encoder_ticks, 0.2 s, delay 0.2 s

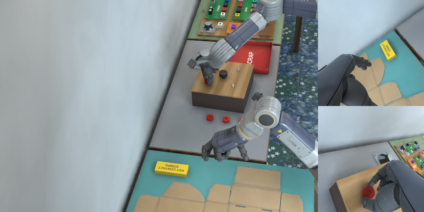R joints 2 89 -94 57 58 -103 116, 601 -74 98, 0 0 -100, 46 -89 0, 13, tips 15 28 125, 15 67 126, 6 43 74, -10 40 66, -21 39 59. L joints 61 56 -44 102 47 -98 8, 501 359 163, 0 0 -100, -100 0 0, 96, tips 15 12 123, 23 -106 124, 6 -106 125, -10 -40 66, -21 -39 60. Torso joints 511. Base. Camera 424 1342 1288, 19 -71 -67, -98 -17 -10
2068,3060,977,2701,2709,876,3363,13,15,28,125,15,67,126,6,43,74,-10,40,66,-21,39,59,2739,2687,1552,3208,2583,933,2138,96,15,12,123,23,-106,124,6,-106,125,-10,-40,66,-21,-39,60,511,0,0,2048

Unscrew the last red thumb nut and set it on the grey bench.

2271,3081,951,2962,2673,1175,2986,0,16,47,118,18,47,120,6,43,70,-10,40,63,-20,39,56,2739,2686,1551,3208,2583,933,2137,96,15,12,123,23,-106,124,6,-106,125,-10,-40,67,-22,-39,60,512,0,0,2048
